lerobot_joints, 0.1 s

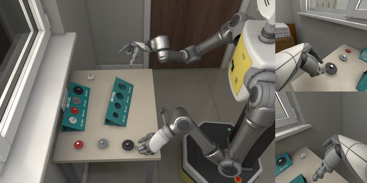R joints 28 22 -29 118 -11 -89 106, 684 -174 927, 62 40 -67, 60 -80 8, 70, tips 9 -8 134, 16 110 135, 7 47 80, -11 43 72. L joints 4 16 -11 132 -18 -91 95, 557 331 854, 63 -25 -74, -37 -93 0, 7, tips 16 -34 135, 17 -67 136, 7 -47 81, -11 -43 72. Torso joints 648. Base. Camera 500 881 1838, 7 -66 -75, -99 -10 -1
{"right_j1.pos": 28.1, "right_j2.pos": 22.1, "right_j3.pos": -29.4, "right_j4.pos": 118.1, "right_j5.pos": -11.4, "right_j6.pos": -88.8, "right_j7.pos": 106.0, "right_grip.pos": 68, "right_thumb_x.pos": 9.0, "right_thumb_y.pos": -8.2, "right_thumb_z.pos": 133.5, "right_index_x.pos": 16.5, "right_index_y.pos": 109.7, "right_index_z.pos": 135.1, "right_middle_x.pos": 6.6, "right_middle_y.pos": 47.2, "right_middle_z.pos": 80.4, "right_ring_x.pos": -10.6, "right_ring_y.pos": 43.3, "right_ring_z.pos": 71.7, "left_j1.pos": 4.2, "left_j2.pos": 16.3, "left_j3.pos": -11.4, "left_j4.pos": 131.8, "left_j5.pos": -18.3, "left_j6.pos": -90.6, "left_j7.pos": 94.6, "left_grip.pos": 7, "left_thumb_x.pos": 15.7, "left_thumb_y.pos": -33.9, "left_thumb_z.pos": 134.9, "left_index_x.pos": 16.7, "left_index_y.pos": -67.1, "left_index_z.pos": 135.6, "left_middle_x.pos": 6.6, "left_middle_y.pos": -47.2, "left_middle_z.pos": 80.6, "left_ring_x.pos": -10.8, "left_ring_y.pos": -43.5, "left_ring_z.pos": 71.7, "t1.pos": 647.7, "forward.pos": 0.0, "left.pos": 0.0, "turn_left.pos": 0.0}

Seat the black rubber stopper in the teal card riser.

{"right_j1.pos": 28.1, "right_j2.pos": 22.1, "right_j3.pos": -29.4, "right_j4.pos": 118.1, "right_j5.pos": -11.4, "right_j6.pos": -88.8, "right_j7.pos": 106.0, "right_grip.pos": 53, "right_thumb_x.pos": 11.0, "right_thumb_y.pos": 3.8, "right_thumb_z.pos": 133.5, "right_index_x.pos": 16.5, "right_index_y.pos": 99.7, "right_index_z.pos": 135.1, "right_middle_x.pos": 7.1, "right_middle_y.pos": 47.0, "right_middle_z.pos": 79.8, "right_ring_x.pos": -10.4, "right_ring_y.pos": 43.2, "right_ring_z.pos": 72.3, "left_j1.pos": 6.1, "left_j2.pos": 15.4, "left_j3.pos": -11.9, "left_j4.pos": 127.9, "left_j5.pos": -19.1, "left_j6.pos": -88.8, "left_j7.pos": 95.3, "left_grip.pos": 7, "left_thumb_x.pos": 15.9, "left_thumb_y.pos": -34.1, "left_thumb_z.pos": 134.8, "left_index_x.pos": 16.9, "left_index_y.pos": -67.8, "left_index_z.pos": 135.3, "left_middle_x.pos": 6.5, "left_middle_y.pos": -47.7, "left_middle_z.pos": 80.0, "left_ring_x.pos": -10.8, "left_ring_y.pos": -44.1, "left_ring_z.pos": 71.2, "t1.pos": 647.6, "forward.pos": 0.0, "left.pos": 0.0, "turn_left.pos": 0.0}
